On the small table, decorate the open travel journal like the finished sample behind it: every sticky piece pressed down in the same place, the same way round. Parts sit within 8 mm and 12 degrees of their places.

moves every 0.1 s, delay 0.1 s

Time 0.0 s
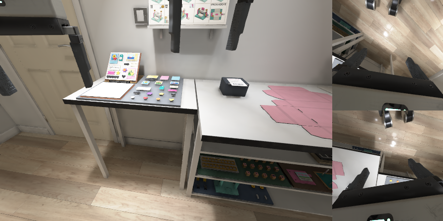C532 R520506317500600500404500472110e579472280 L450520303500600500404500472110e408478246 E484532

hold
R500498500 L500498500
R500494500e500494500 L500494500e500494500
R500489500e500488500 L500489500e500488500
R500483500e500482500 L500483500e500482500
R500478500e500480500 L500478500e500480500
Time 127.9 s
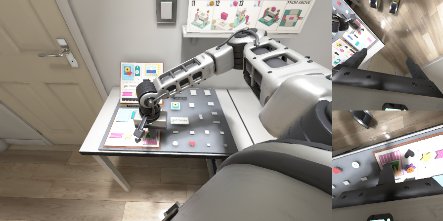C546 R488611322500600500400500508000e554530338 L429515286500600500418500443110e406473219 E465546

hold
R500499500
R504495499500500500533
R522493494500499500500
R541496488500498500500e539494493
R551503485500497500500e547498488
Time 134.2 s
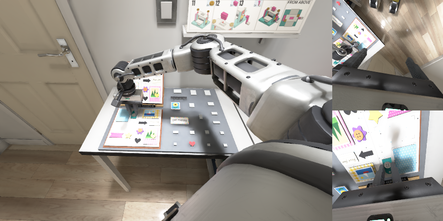C546 R463610353500600500400500505003e530533336 L429515286500600500418500443110e406473219 E465546

hold
R500501500
R500505500
R500509499
R500507499
R500505500
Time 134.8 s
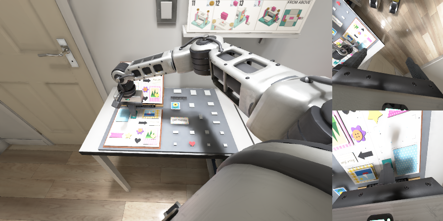C546 R463612353500600500400500505000e530534336 L429515286500600500418500443110e406473219 E465546

R500505500499499500500
hold
hold
R501499500
R503494500500500500516
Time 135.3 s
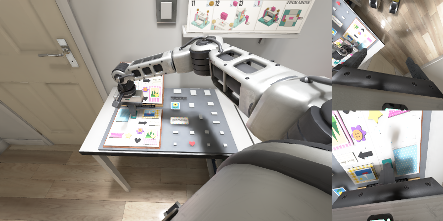C546 R463612353500600500400500504000e530534336 L429515286500600500418500443110e406473219 E465546

R513491502e514489503
R525491503500500500521
R539496505
R548500506500500500515
R553500507
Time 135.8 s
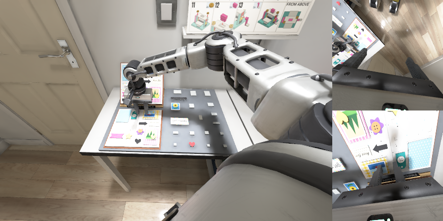C546 R476610355500600500400500504042e540532338 L429516286500600500418500443110e406473219 E465546

R553500507500500500514
R553500507
R552500508
R549500516
R542501524
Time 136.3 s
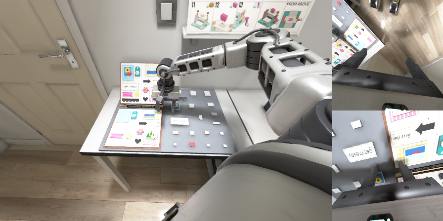C546 R504610359500600500400500504059e566530335 L429516286500600500418500443110e406473219 E465546

R527505529
R512509528
R503507518
R500503506
hold
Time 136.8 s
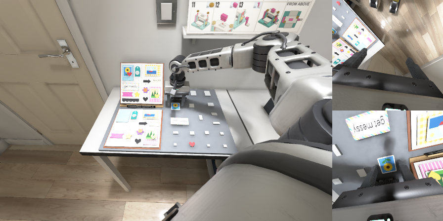C546 R514612370500600500400500504059e571531333 L429516286500600500418500443110e406473219 E465546

hold
R500504500
R500508499
R500507499
R500503500
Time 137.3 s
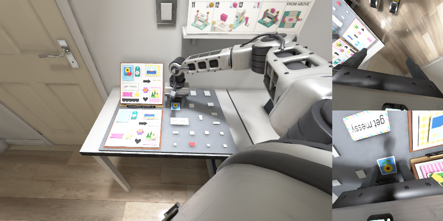C546 R514615370500600500400500504059e570532334 L429516286500600500418500443110e406473219 E465546

hold
hold
R500500500500500500482
hold
hold
hold
